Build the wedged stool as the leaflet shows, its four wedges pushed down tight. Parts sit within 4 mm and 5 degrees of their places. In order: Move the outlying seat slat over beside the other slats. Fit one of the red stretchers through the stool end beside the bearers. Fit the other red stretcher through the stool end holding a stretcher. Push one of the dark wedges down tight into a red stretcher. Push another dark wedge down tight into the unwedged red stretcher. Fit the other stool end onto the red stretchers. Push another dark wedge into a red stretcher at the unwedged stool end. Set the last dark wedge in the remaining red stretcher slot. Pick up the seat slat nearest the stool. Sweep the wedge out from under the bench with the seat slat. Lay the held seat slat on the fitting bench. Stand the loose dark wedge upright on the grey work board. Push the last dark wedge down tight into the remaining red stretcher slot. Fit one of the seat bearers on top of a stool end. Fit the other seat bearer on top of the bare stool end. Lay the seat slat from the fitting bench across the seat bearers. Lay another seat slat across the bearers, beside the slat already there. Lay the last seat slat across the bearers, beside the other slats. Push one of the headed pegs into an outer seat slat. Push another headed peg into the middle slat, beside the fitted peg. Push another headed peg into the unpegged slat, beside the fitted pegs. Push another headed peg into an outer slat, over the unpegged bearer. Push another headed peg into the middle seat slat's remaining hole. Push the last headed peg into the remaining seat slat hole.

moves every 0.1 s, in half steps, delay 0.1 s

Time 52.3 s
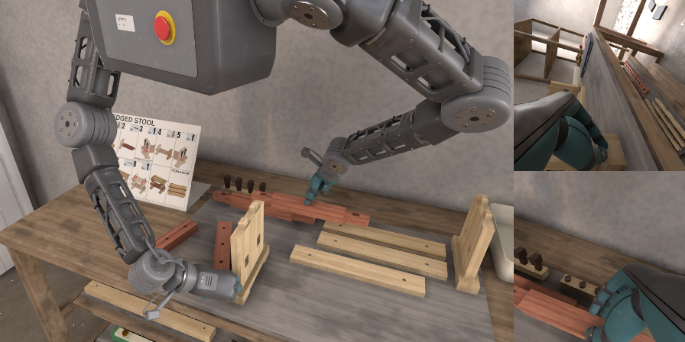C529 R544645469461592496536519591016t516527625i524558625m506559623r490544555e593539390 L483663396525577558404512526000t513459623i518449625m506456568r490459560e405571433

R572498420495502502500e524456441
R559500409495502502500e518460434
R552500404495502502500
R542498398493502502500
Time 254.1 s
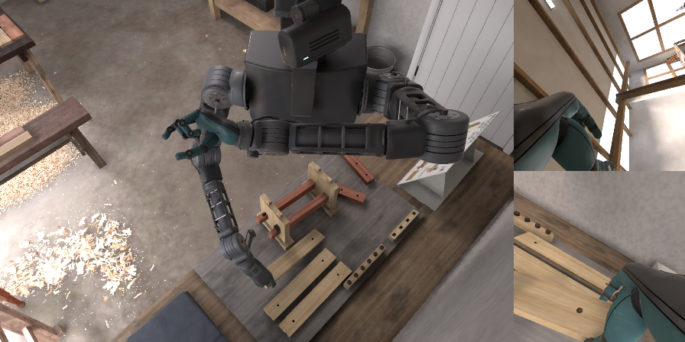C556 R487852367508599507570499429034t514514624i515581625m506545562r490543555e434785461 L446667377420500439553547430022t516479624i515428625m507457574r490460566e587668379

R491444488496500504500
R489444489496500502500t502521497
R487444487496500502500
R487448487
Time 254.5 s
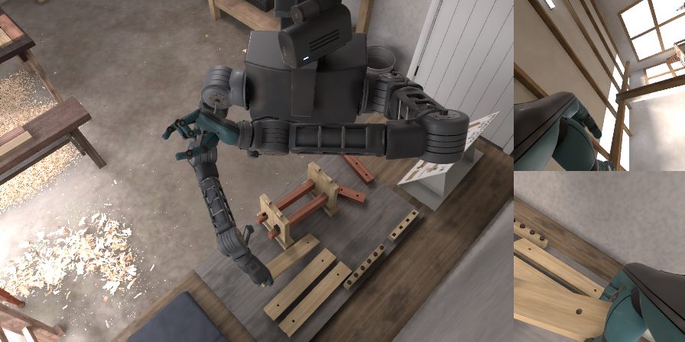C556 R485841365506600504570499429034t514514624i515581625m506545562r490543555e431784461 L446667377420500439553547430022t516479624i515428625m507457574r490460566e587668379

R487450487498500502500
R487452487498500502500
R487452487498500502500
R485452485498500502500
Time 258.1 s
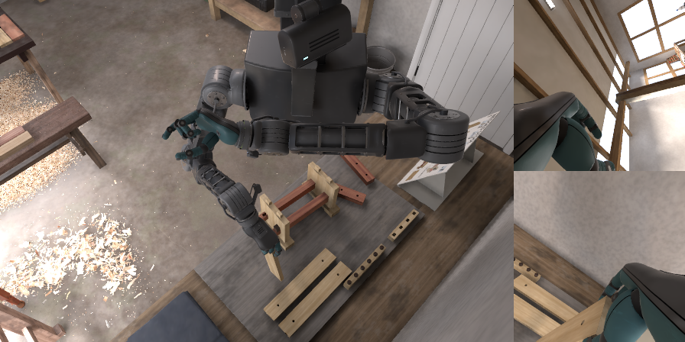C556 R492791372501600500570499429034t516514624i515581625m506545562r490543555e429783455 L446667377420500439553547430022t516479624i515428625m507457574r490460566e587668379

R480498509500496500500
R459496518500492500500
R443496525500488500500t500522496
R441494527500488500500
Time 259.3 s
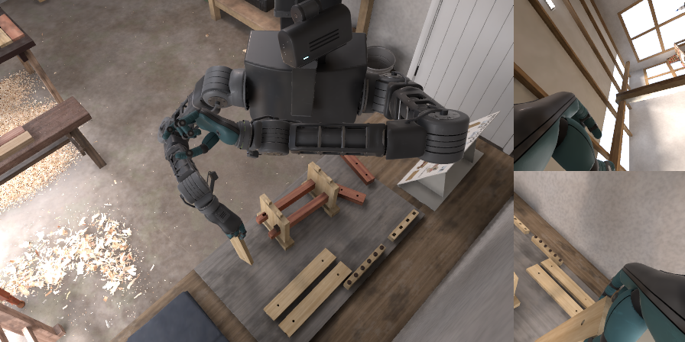C556 R459789387501600500585499447034t515514624i515581625m506545562r490543555e407768477 L446667377420500439553547430022t516479624i515428625m507457574r490460566e587668379

R438496530500488500500
R438494530500488502500
R437494528502488502500t502521497
R438496530502488500500
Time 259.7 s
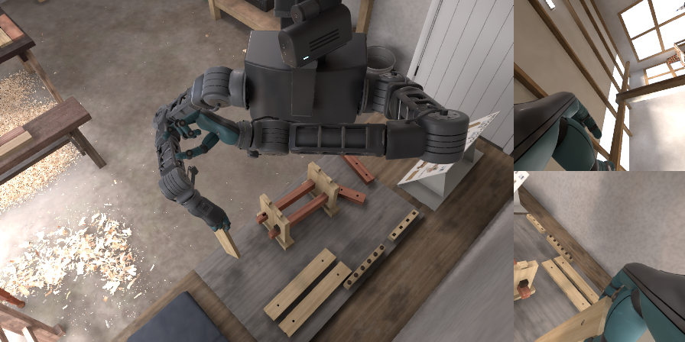C556 R446788393500600499589500454034t515514624i515581625m506545562r490543555e403763486 L446667377420500439553547430022t516479624i515428625m507457574r490460566e587668379

R438496530502488500500
R440496529500488500500e503492526
R437494528500488502500
R439494527500488502500
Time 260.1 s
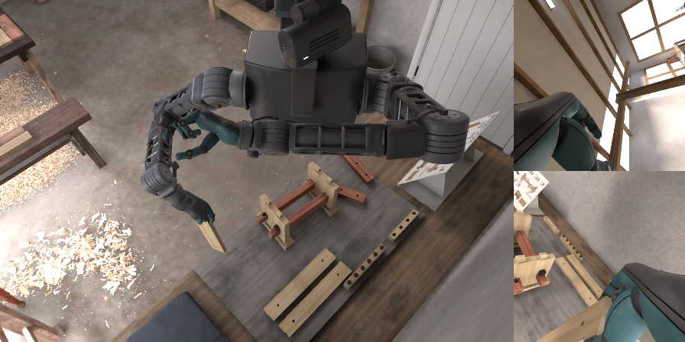C556 R435788399501600499592499461034t515514624i515581625m506545562r490543555e404761492 L446667377420500439553547430022t516479624i515428625m507457574r490460566e587668379

R437494528502488502500
R438496530502488500500
R438496530500488500500
R437496528500488500500
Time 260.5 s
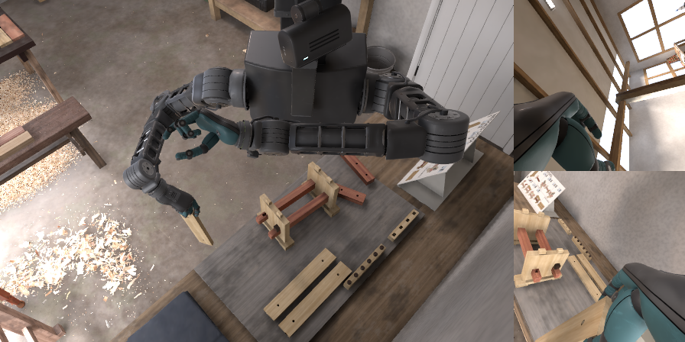C556 R422787405500600500595500469034t515514624i515581625m506545562r490543555e403758495 L446667377420500439553547430022t516479624i515428625m507457574r490460566e587668379

R437496528502488502500
R439494527502488502500
R449494525500490502500e485474511
R461496518500492500500e479464513
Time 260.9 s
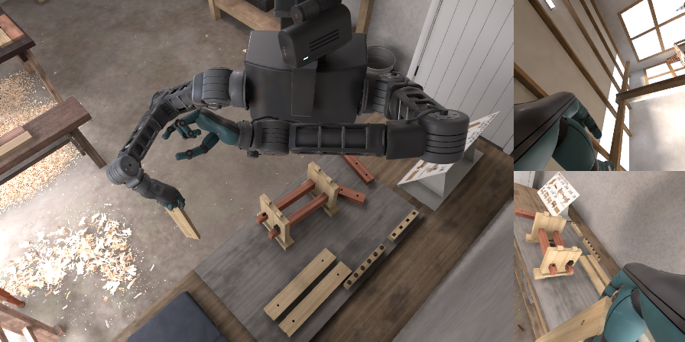C556 R409786411500600500598500478034t515514624i515581625m506545562r490543555e402755497 L446667377420500439553547430022t516479624i515428625m507457574r490460566e587668379

R478498509e484472507
hold
R500500500
hold
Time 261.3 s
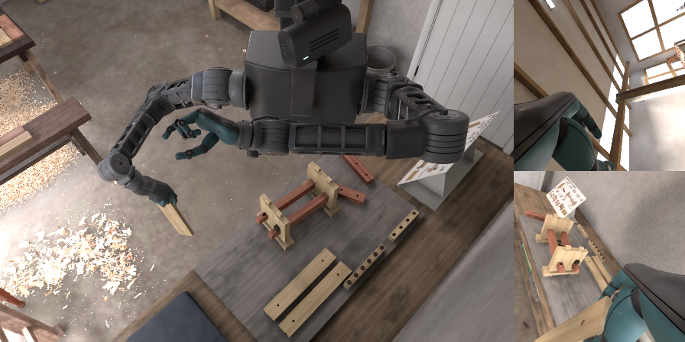C556 R405786412500600499598500480034t515514624i515581625m506545562r490543555e400751498 L446667377420500439553547430022t516479624i515428625m507457574r490460566e587668379

hold
B502498495
B506495486
B511491476
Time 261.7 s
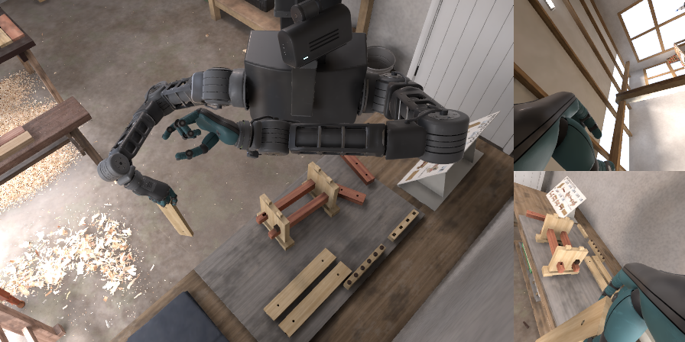C556 R404786413500600500598500479034t515514624i515581625m506545562r490543555e399751499 L445667377420500440553547430022t516479624i515428625m507457574r490460566e585668377

B516488467
B521484457
B525481448
B530479441
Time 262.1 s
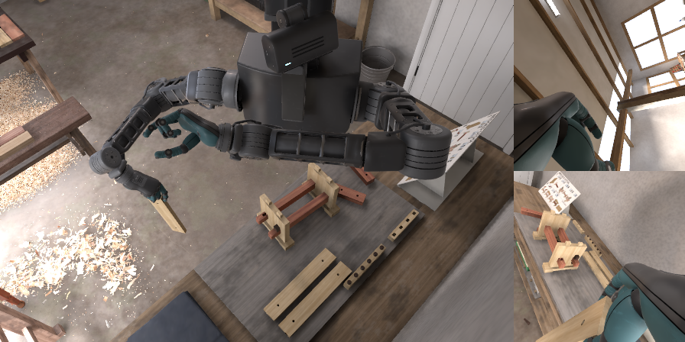C556 R390786421500600500594500467034t515514624i515581625m506545562r490543555e397751507 L426667380413500451543547423022t516479624i515428625m507457574r490460566e566668363

B535478434
B540477428
B545477423
B549479420
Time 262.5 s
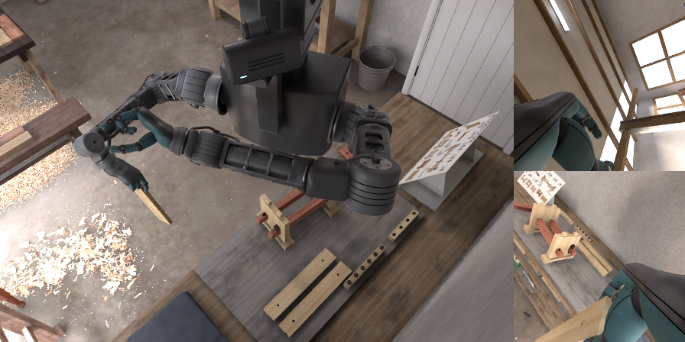C556 R374786432500600499587500451034t515514624i515581625m506545562r490543555e395751517 L402667386406500467529547417022t516479624i515428625m507457574r490460566e532668342

B551481417
B553483416
R500498502502498500500 B554487416
B553491417
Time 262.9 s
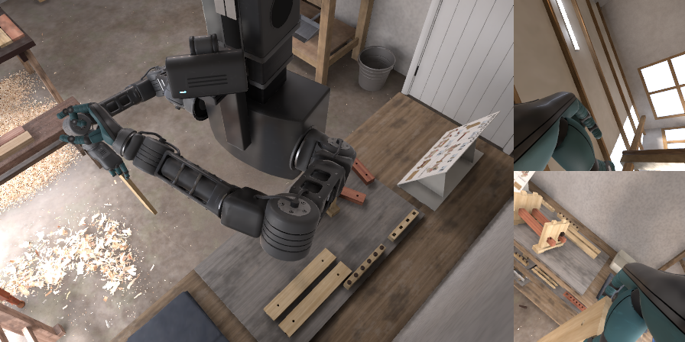C556 R357786448500600500573500432034t515514624i515581625m506545562r490543555e399751524 L373667396400500490509547412022t516479624i515428625m507457574r490460566e489668321

R502500498 B552494420
B549497424
B546500429
B541503435
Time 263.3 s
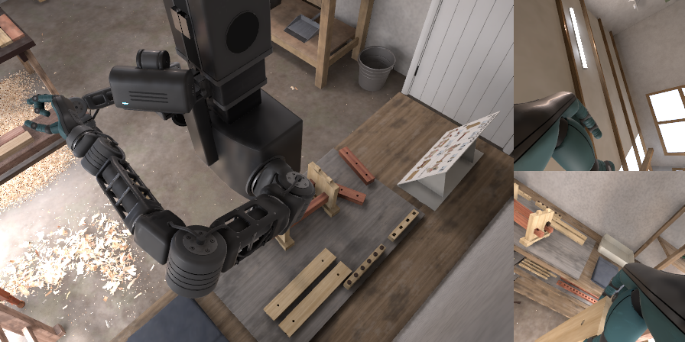C556 R348786462500600500556500417034t515514624i515581625m506545562r490543555e406751526 L352667408401500513488547413022t516479624i515428625m507457574r490460566e449668309

B536504442
B530504449
B524505458
B519505467
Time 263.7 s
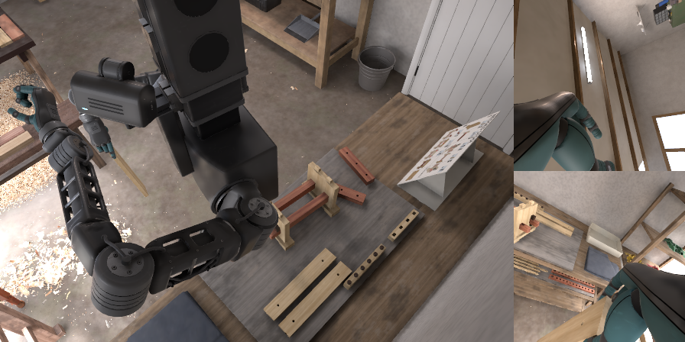C556 R347786472500600500540500409034t515514624i515581625m506545562r490543555e414751525 L341667418405500531473547416022t516479624i515428625m507457574r490460566e424668303

B513503477
B507502487
hold
hold
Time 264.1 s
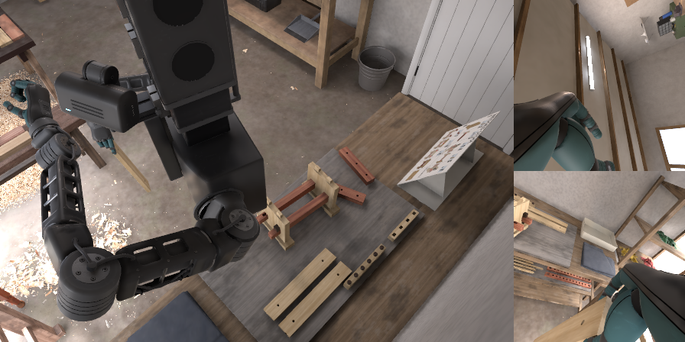C556 R347786474500600500536500407034t515514624i515581625m506545562r490543555e417751525 L339667421406500535469547418022t516479624i515428625m507457574r490460566e416668303

hold
hold
hold
R500500500
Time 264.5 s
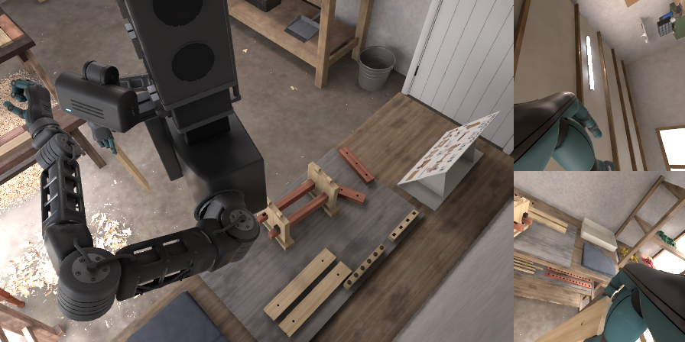C556 R347786474500600500536500407034t515514624i515581625m506545562r490543555e417751525 L339667421406500535469547417022t516479624i515428625m507457574r490460566e416668303

R500504500 L500506500
R500512500e500512500 L500512500e500512500
R500518500e500522500 L500520500e500520500
R500524500e498530500 L500526500e502528500
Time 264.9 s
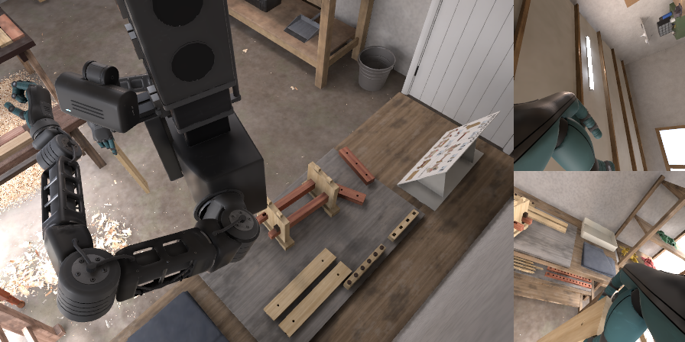C556 R347788474500600500536500407034t515514624i515581625m506545562r490543555e417754524 L339668421406500535469547417022t516479624i515428625m507457574r490460566e416670302

R500528500e498532500 L500530500e500532500
R500536500e500538500 L500538500e500538500
R500544500e500540500 L500544500e498542500
R500550500e502542500 L500550500e498548500
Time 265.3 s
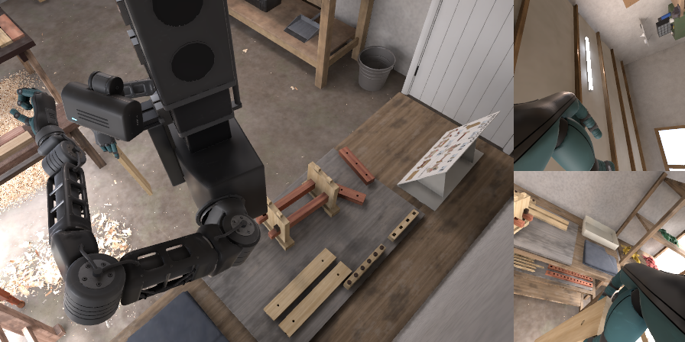C556 R347795474500600500536500407034t515514624i515581625m506545562r490543555e417761524 L339676421406500535469547417022t516479624i515428625m507457574r490460566e416678302

R500548502e502544500 L500550500e498548500
R500548500e500544500 L500550500e498548500
R498542500e500544500 L500544500e500544500
R500540500e500542500 L500540500e500542500
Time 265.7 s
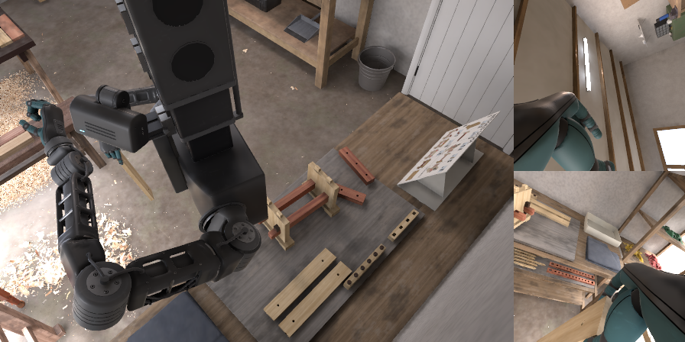C556 R347806474500600500536500407034t515514624i515581625m506545562r490543555e417770524 L339686421406500535469547417022t516479624i515428625m507457574r490460566e416688302

R500538500e500542500 L500540500e500540500
R500542500e500542500 L500542500e500542500
R498542500e500542500 L500544500e500544500
R498540500e500542500 L500542500e500542500
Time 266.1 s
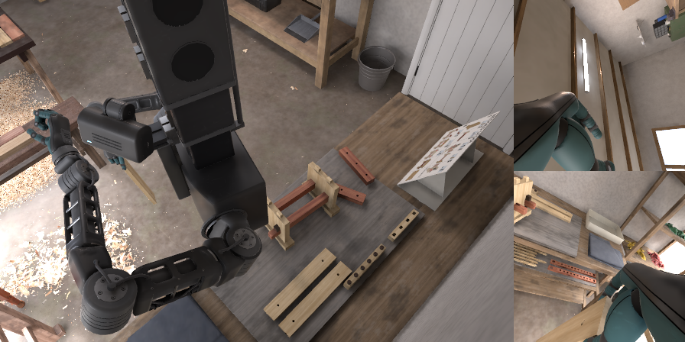C556 R347816474500600500536500407034t515514624i515581625m506545562r490543555e417779524 L339696421406500535469547417022t516479624i515428625m507457574r490460566e416697302

R500538500e500540500 L500540500e500540500
R500538500e500540502 L500538500e500538500
R500540500e500540502 L500542500e500542500
R500540500e500542500 L498542500e500542500
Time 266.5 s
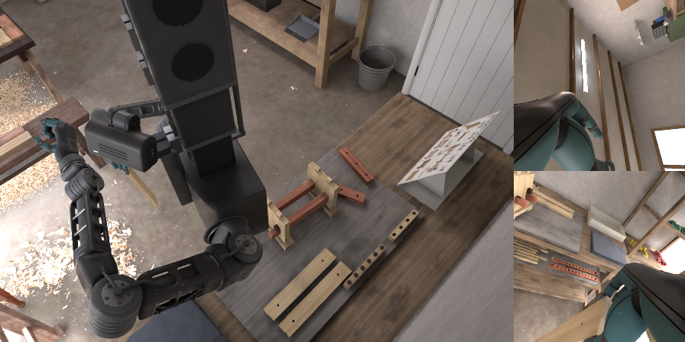C556 R347823474500600500536500407034t515514624i515581625m506545562r490543555e417788524 L339704421406500535469547417022t516479624i515428625m507457574r490460566e416705302

R500540500e500542500 L498542500e500542500
R500540500e500542500 L500540500e500542500
R500540500e500542500 L500540500e500542500
R500540500e500540500 L500540500e500540500
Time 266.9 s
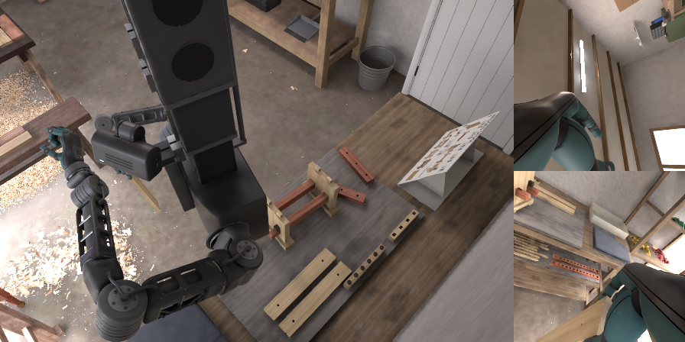C556 R347832474500600500536500407034t515514624i515581625m506545562r490543555e417797524 L339712421406500535469547417022t516479624i515428625m507457574r490460566e416714302

R500540500e500540500 L500540500e500540500
R500540500e500540500 L500542500e500540500
R500540500e500540500 L500542500e500540500
R500538500e500540500 L500540500e500540500
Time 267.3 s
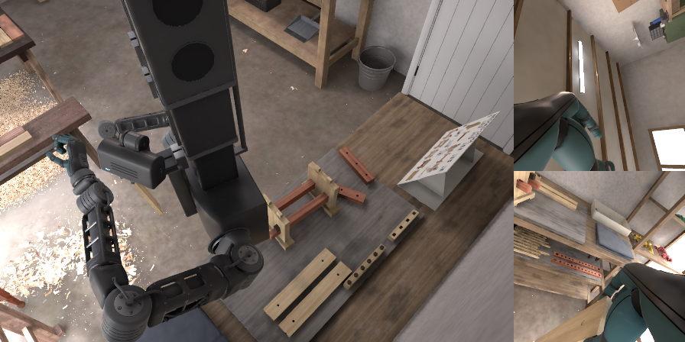C556 R347840474500600500536500407034t515514624i515581625m506545562r490543555e417805524 L339721421406500535469547417022t516479624i515428625m507457574r490460566e416723302

R500538500e500540500 L500540500e500540500
R500538500e500540500 L500540500e500540500
R500538500e500540502 L500540500e500540500
R498538500e498540502 L500538500e500542500
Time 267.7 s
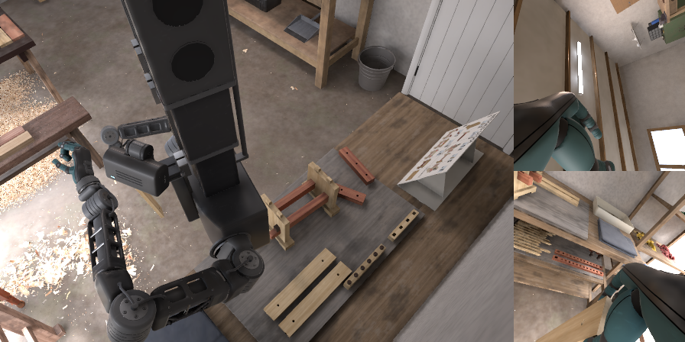C556 R347850474500600500536500407034t515514624i515581625m506545562r490543555e417814524 L339731421406500535469547417022t516479624i515428625m507457574r490460566e416731302

R498542502e498542500 L500540500e500542500
R500540502e500542500 L500540500e500540500
R500540500e500542500 L500542500e500542500
R500540500e500542500 L500544500e500542500
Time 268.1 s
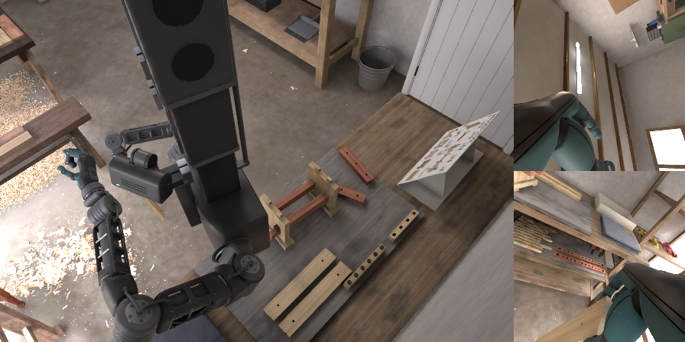C556 R347857474500600500536500407034t515514624i515581625m506545562r490543555e417822524 L339738421406500535469547417022t516479624i515428625m507457574r490460566e416740302

R500542500e500542500 L500544500e500542500
R500540500e500540500 L500540500e500542500
R500538500e500540502 L500538500e500540500
R500540500e500540500 L498540500e500542500
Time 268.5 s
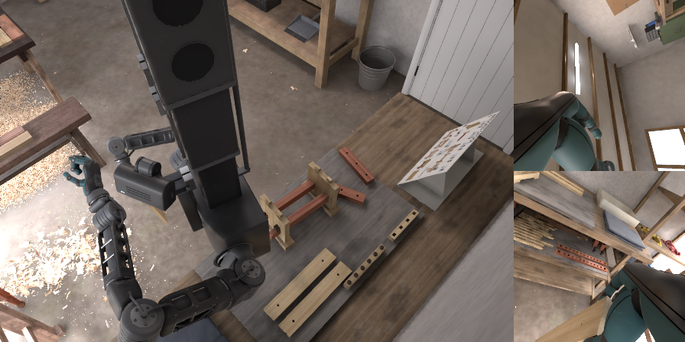C556 R347866474500600500536500407034t515514624i515581625m506545562r490543555e417831524 L339747421406500535469547417022t516479624i515428625m507457574r490460566e416749302

R500540500e500542500 L500542500e500542500
R500542500e500542500 L500542500e500542500
R500540500e498542500 L500542500e500540500
R500540500e500540500 L500540500e500540502
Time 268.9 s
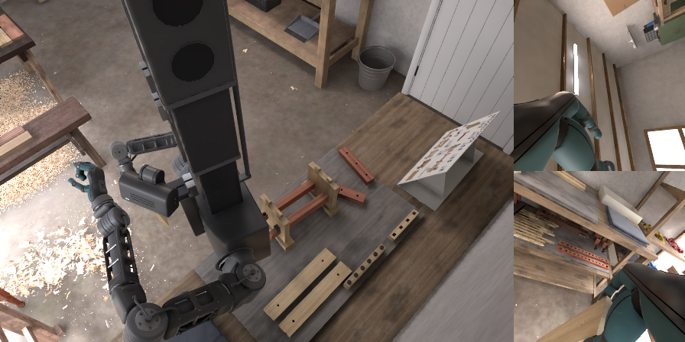C556 R347875474500600500536500407034t515514624i515581625m506545562r490543555e417840524 L339755421406500535469547417022t516479624i515428625m507457574r490460566e416757302

R498538500e500540500 L500540502e500540500
R500534500e498538502 L500536500e502538502
R500528500e498540502 L500530500e504536502
R500522500e498534502 L500524500e504528502
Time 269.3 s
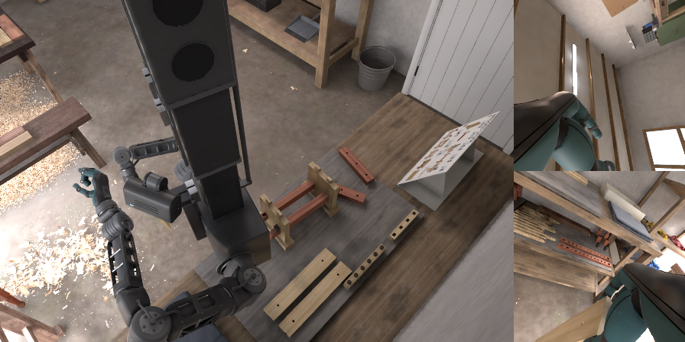C556 R347883474500600500536500407034t515514624i515581625m506545562r490543555e417848525 L339764421406500535469547417022t516479624i515428625m507457574r490460566e416765302

R500516500e498522500 L500516500e502518500
R500510500 L500510500
hold
hold
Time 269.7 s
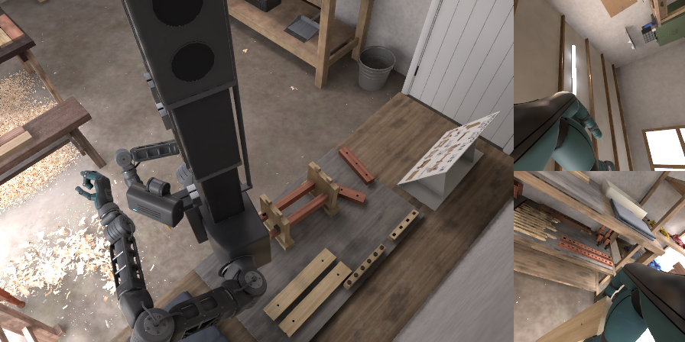C556 R347886474500600500536500407034t515514624i515581625m506545562r490543555e417851525 L339766421406500535469547417022t516479624i515428625m507457574r490460566e416768302

hold
R516518497500498500500
R532536492500494500500
R547550489500492500500
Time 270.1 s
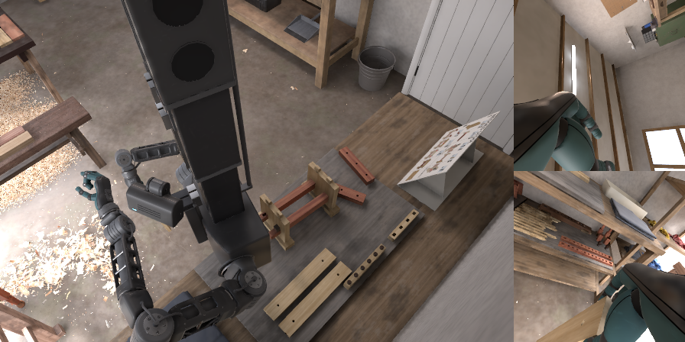C556 R349888474500600500537500407034t515514624i515581625m506545562r490543555e420852524 L339766421406500535469547417022t516479624i515428625m507457574r490460566e416768302

R555556487500492500500 L500500500
R557560489500490500500
R555560489500490500500
R555560487500490500500
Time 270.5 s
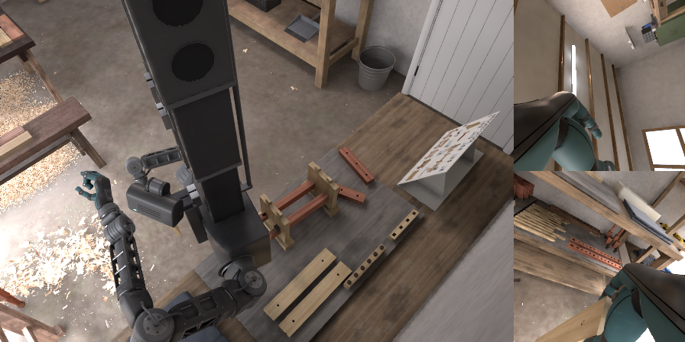C556 R362902471499600500544500410034t515514624i515581625m506545562r490543555e430854522 L339766421406500535469547417022t516479624i515428625m507457574r490460566e416768303

R555560487500490498500t502522496
R555560487500490498500
R555560489500490500500
R557558489500490500500
